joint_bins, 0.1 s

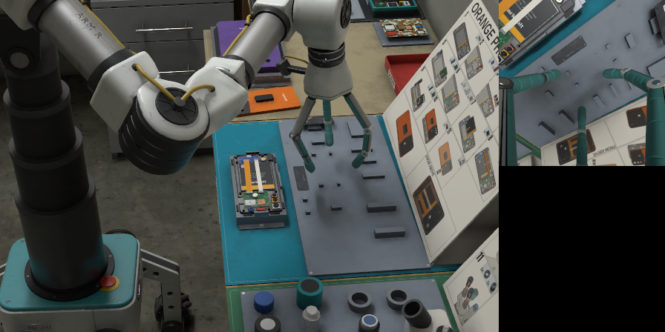R joints 51 42 -69 113 56 -92 35, 541 -166 54, 10 0 -99, 87 48 9, 76, tips 0 -44 200, 39 22 200, -38 22 199. Torso joints 392. Base. Camera 343 -1325 958, 3 78 -62, 100 -5 0

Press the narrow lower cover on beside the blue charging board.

129 130 126 130 130 129 114 80 128 131 128 125 127 128 130 127 128 128 128 128 128
